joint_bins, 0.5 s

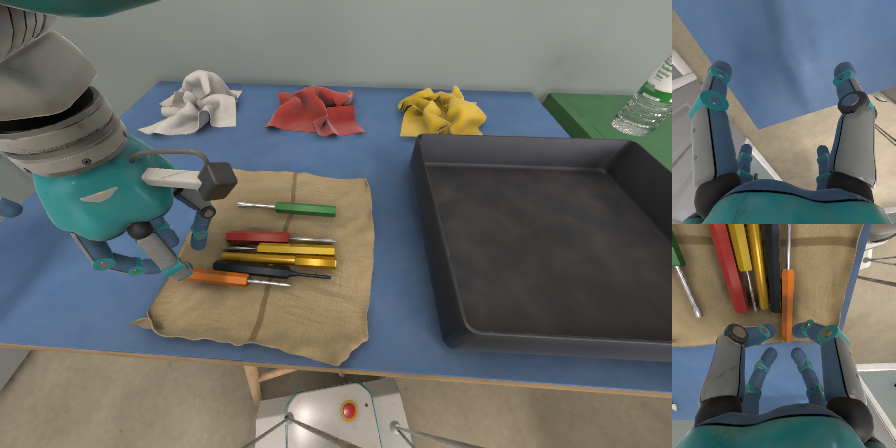R joints 78 -7 -84 71 75 -80 -26, 317 134 50, -1 0 -100, -50 87 0, 29, tips 0 -21 123, 21 0 123, 0 21 123, -21 0 123. L joints 61 82 -81 124 -101 67 -21, 347 347 97, 0 -1 -100, 19 -98 1, 126, tips 0 72 124, 73 0 123, 0 -72 124, -73 0 123. Torso joints 492. Base. Head -9 52. Camera 151 -11 278, 61 -9 -79, -15 -99 0

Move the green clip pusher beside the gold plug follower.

128 141 130 141 129 126 128 66 128 126 128 130 128 128 128 130 128 127 128 128 128 123 129 130 126 131 143 209 128 116 128 115 128 128 128 141 128 141 128 128 128 128 128 128 128 128
